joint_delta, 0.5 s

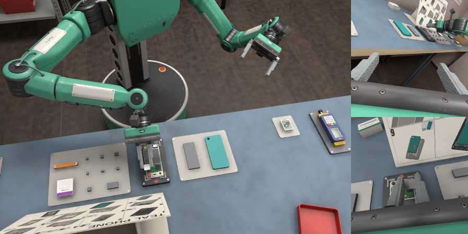R joints 104 59 -107 109 -143 74 88, 705 -396 881, 75 -37 -54, -44 -90 0, 19. L joints 32 23 0 108 -92 79 -15, 615 176 914, 36 -92 -19, -85 -40 34, 110. Torso joints 429. Base. Camera 1087 -582 1755, -45 35 -82, 60 80 2

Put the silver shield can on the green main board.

R478450497487486518541481 L496499501500500499496500 T503 B500500500
